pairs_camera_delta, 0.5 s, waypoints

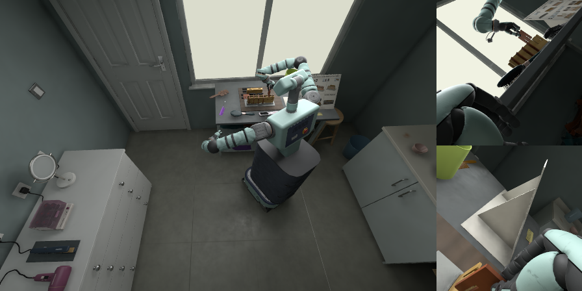R 457 -493 1604, 9 57 82, 100 -2 -9, 0, tips 13 30 105, 14 43 105, 5 38 53. L 17 -95 1631, 34 -12 93, -42 87 26, 18, tips 13 -24 105, 18 -55 105, 3 -55 106. Base. Camera 1996, -4 -57 -82

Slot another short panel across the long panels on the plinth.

R: position x=+1 y=+14 z=+21 rotation rx=+0.0 ry=+0.0 rz=+0.1 thumb thumb_x=+1 thumb_y=+10 thumb_z=-3 index index_x=+1 index_y=-6 index_z=-2 middle middle_x=+0 middle_y=+0 middle_z=+0 | L: position x=+0 y=+0 z=+0 grip=+1 thumb thumb_x=+0 thumb_y=+0 thumb_z=+0 index index_x=+0 index_y=-1 index_z=+0 middle middle_x=+0 middle_y=+0 middle_z=+0 | base forward=+0 left=+0 turn_left=+0.0
